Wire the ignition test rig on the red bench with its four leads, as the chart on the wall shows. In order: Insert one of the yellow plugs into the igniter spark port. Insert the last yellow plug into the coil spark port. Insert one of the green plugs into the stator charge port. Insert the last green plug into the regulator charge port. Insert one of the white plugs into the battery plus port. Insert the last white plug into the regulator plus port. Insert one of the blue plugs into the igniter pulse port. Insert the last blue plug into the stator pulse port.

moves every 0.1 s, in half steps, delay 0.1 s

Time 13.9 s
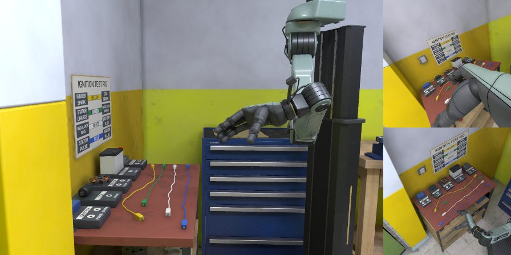C508 R531537480431556455444497583115t519487648i527625649m505626650r484626645e609547557

hold
B505500501
B516500503
B529500506
B540500508
B545500508
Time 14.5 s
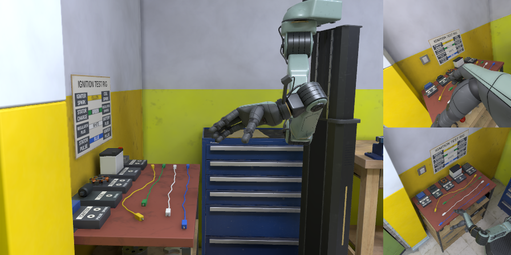C508 R523537475431556454443497582115t519487648i527625649m505626650r484626645e598547553

B544500508
B536500508
B523500505
hold
hold
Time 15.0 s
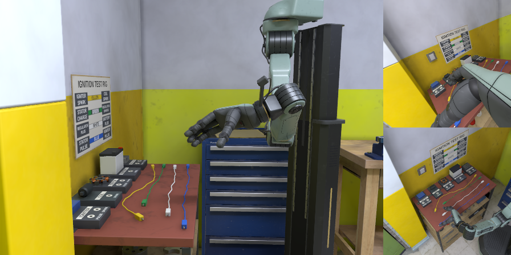C508 R509538467432556452441497581115t519487648i527625649m505626650r484626645e584547548

hold
hold
hold
hold
hold
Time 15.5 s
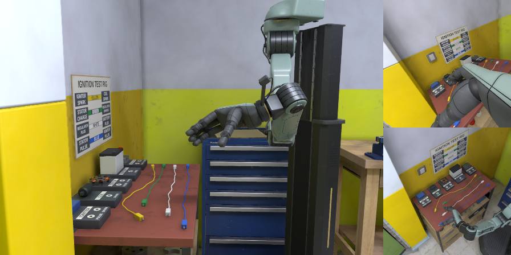C508 R509537468432556453441497581115t519487648i527625649m505626650r484626645e584547548

hold
hold
Ri498500500m500490500r500497500
Ri496500500m500464493r500471500
Ri494500499m501438468r501436480
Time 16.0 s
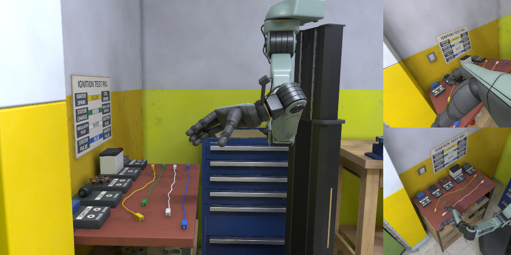C508 R510537468432556453441497581112t519487648i525625649m505611649r484617646e584547548

Ri494500499m502442451r502432450
Rm504467451r503456442
Rr502486460
hold
Rm500500496r500500493
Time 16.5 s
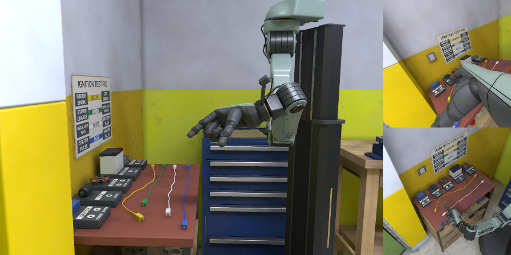C508 R510537468432556453441497581082t520487648i519625648m508553591r487548585e584547548

Rr500501495
Rm500500499
hold
hold
R500508500e500508500
R500524500e500524500
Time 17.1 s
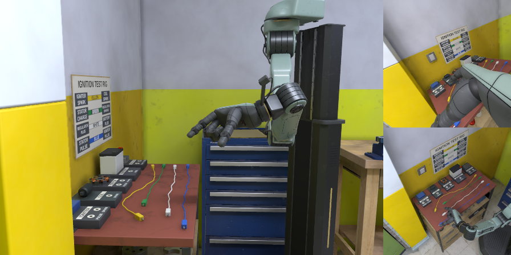C508 R510538468432556452441497581083t519487647i519625648m508553590r487549580e584548548

R500540500e501538502
R500548500e501544504
R500550500e501544504
R500544500e501542502
R500538500e500540500
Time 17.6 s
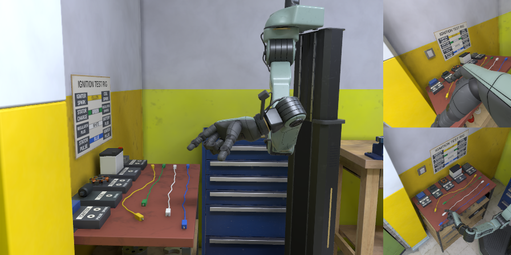C508 R510550468432556453441497581083t519487647i519625648m508553590r487549580e585559548

R500530500e499538496
R500516500e499526496
hold
hold
R501500502
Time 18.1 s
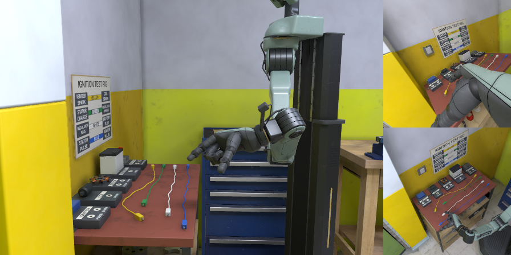C508 R510555468432556452441497581083t519487647i519625648m508553590r487549580e584565548

hold
hold
hold
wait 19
R478502510502488499500t500503501i500491502
R456504522502476499500t500506501i500487502
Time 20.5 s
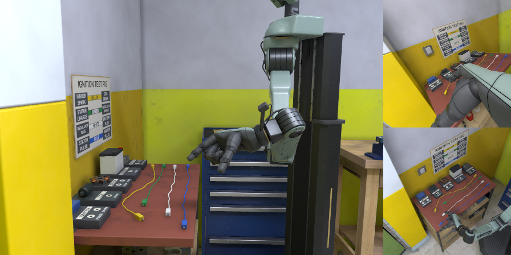C508 R508555468434557451438496578081t520487648i519623649m508553590r487549580e584566550

R448508529501470498500t500509501i500486501
R448510529502468499500t500510500i500489500
R448512529502466499500t500510500i500490500
R450514528504464499500t500510500i500490500
R450514528504464499500t500511500i500489500
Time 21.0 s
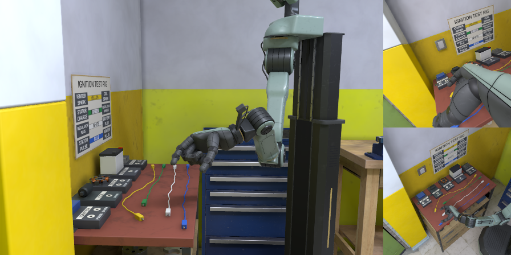C508 R494558475453559434417496555056t520503649i519602650m508553590r487549580e579572566

R450516528502466499500t500511500i500489500
R450516528502466499500t500511500i500489500
R449518526502464499500t500511500i500489500
R449520526502464499500t500511500i501489500
R449520526502466499500t500510500i500495500
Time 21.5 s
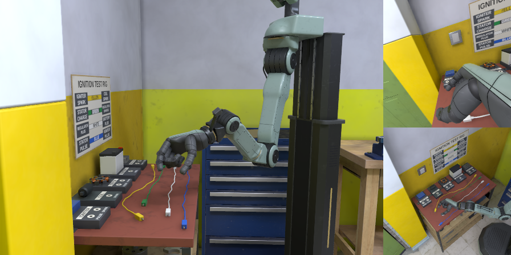C508 R482563482478562424403496524030t520520649i520585650m508553589r487549580e575574576

R449520526502466499500t500510500i501495500
R449522524502466499500t500510500i500496500
R451522524504466499500t501504499i501492499m500500499r500500499
R450522522504466499500t500499500i500499500m500500501r500499500
R450524522502466499500t500501500i500501500m500500501
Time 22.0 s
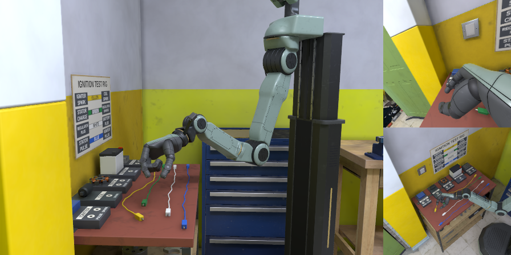C508 R468570488507564424401496488017t520530648i521578650m508552590r487548579e563572579

R450526522502466499500t500504499i500497499m499500500
R451528520504466499500t501513497i502487497m500500496r500501497
R453528517504466499500t499501500i499501500m500500499r500501500
R455530517504466499500t500502500i499500500
R458532514504468499500t499495502i498508502m500500502r500500502
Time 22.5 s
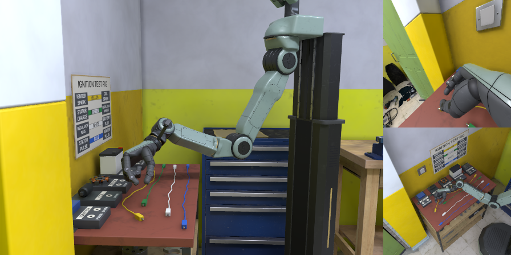C508 R457577493530566431409498458009t520536648i521575649m508552589r487549579e544563579

R465534508504470499500
R472534504502474499500
R481534499502478499500
R495534489502482501500i500501500
R504528484502488501500
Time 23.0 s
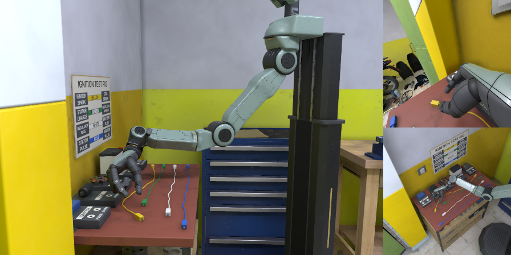C508 R451587493547566441422499437014t519533649i520579650m508553589r487549580e528550576

R505516488502494499500
hold
hold
R505502496
R511506489t500497500i499504500
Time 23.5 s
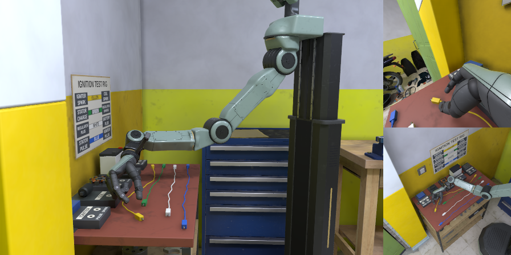C508 R452589492548567443424500435014t519533649i521579650m508553589r487549580e527549575

R515508486500502500500t500495500i499506500
R515510486500504500500
R518516483500506500500
R519520480
R518522481500502500500
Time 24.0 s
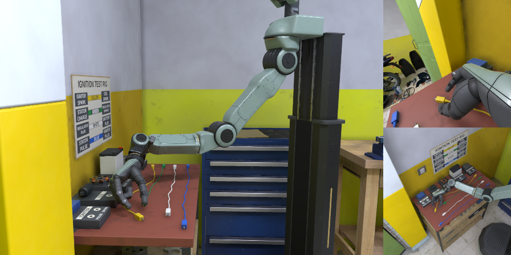C508 R457593487547567442422500438022t519528649i520585650m508553589r487549580e532553574

R511520487
R507516494
R501510498
hold
hold
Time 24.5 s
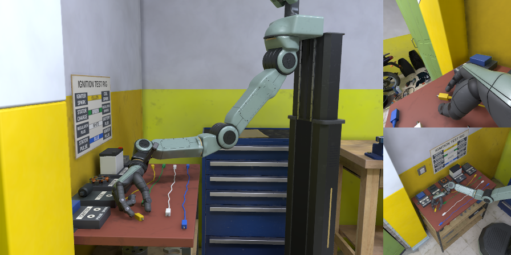C508 R458597485546567442422500438022t519528649i520585650m508553589r487549580e533553573

hold
Rt500506500i500496500
R502500499t500507500i500494500
Rt500507500
Rt500506500i501494500
Rt500505500i501494500
Rt500505500i501494500
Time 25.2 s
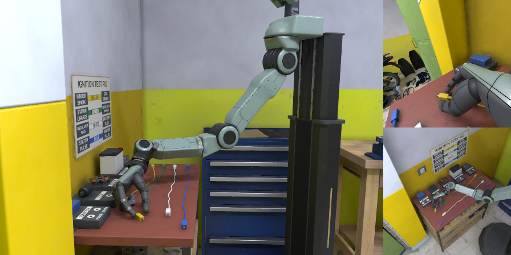C508 R459597485546567442422500438009t519536649i521578650m508552589r487549580e533554573

Rt500505500i500494500
Rt500505500i500494500
Rt500505500i501494500
Rt500503500i500498500
Rt500507497i501492497m500500499r500500499
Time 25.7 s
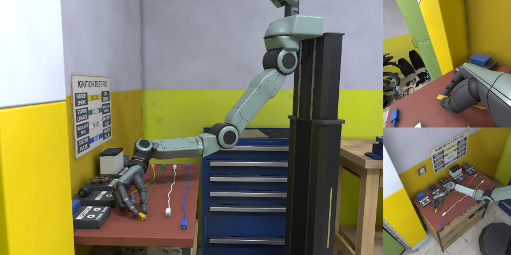C508 R459596485546567442422500438000t519542649i521571651m508552589r487549580e533554573

Rt501512495i502486495m500500496r500500496
Rt502517493i503482493
R500500500t501513496i502488496m500500496r500500496
R500490500i502487495m500500496r500500497
R500478500503500503500t500504499i501492497m500500496r500500497
